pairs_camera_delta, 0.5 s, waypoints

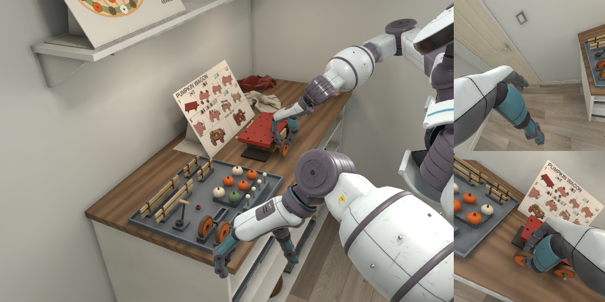R 223 -42 1564, 4 84 53, -88 -23 42, 9, tips 21 43 153, 33 72 155, 8 72 154. L 63 225 820, 5 84 53, 100 -9 4, 119, tips 21 14 152, 30 -130 154, 6 -130 154. Base. Camera 897, -6 -85 -53

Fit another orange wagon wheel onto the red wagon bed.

R: position x=-11 y=-3 z=+5 rotation rx=+2.6 ry=-2.9 rz=+4.3 grip=-9 thumb thumb_x=+2 thumb_y=+17 thumb_z=-6 index index_x=-2 index_y=-9 index_z=-3 middle middle_x=+0 middle_y=-8 middle_z=-4 | L: position x=+0 y=+0 z=+0 | base forward=+0 left=+0 turn_left=+0.0
